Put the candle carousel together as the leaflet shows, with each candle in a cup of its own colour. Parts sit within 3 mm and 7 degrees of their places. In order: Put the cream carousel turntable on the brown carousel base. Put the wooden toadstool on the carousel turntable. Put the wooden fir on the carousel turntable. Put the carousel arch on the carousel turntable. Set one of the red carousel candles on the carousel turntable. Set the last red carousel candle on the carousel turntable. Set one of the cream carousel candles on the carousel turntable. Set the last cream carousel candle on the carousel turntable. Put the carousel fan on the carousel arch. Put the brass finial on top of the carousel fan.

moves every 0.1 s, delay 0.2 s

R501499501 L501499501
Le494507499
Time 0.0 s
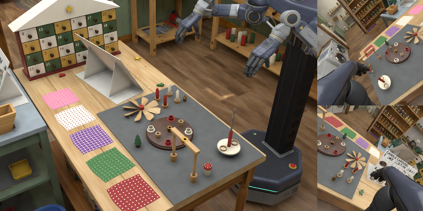C537 R543717681500600500413500451096t515488623i521606624m504606625r487607622l472604602e573707761 L607699576500600500587500549096t515512623i521394624m504394625r487393622l472396602e689690558

Le488513499
R501500500 Le485518499
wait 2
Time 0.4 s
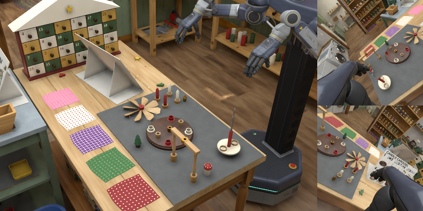C537 R544717681500600500413500451096t515488623i521606624m504606625r487607622l472604602e573707761 L607699576500600500587500549096t515512623i521394624m504394625r487393622l472396602e685695558

hold
hold
B503500501
B510500502
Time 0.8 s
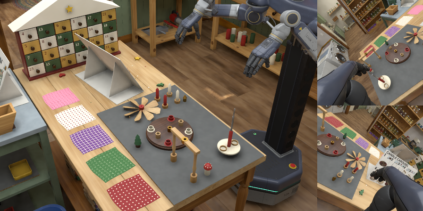C537 R544717681500600500413500451096t515488623i521606624m504606625r487607622l472604602e573707761 L607699576500600500587500549096t515512623i521394624m504394625r487393622l472396602e684696558

B520501504
B530502506
B538502507
B545502508
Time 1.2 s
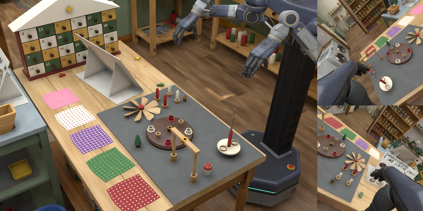C537 R537717676500600500413500450096t515488623i521606624m504606625r487607622l472604602e565707755 L602699571500600500587500550096t515512623i521394624m504394625r487393622l472396602e679696554

B549502510
B551503510
B551503510
B549502510
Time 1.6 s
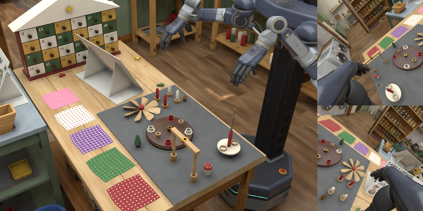C537 R519717659500600500415500448096t515488623i521606624m504606625r487607622l472604602e545707740 L586699557500600500585500552096t515512623i521394624m504394625r487393622l472396602e665696542

B545502509
B539502508
B531502506
B523501504
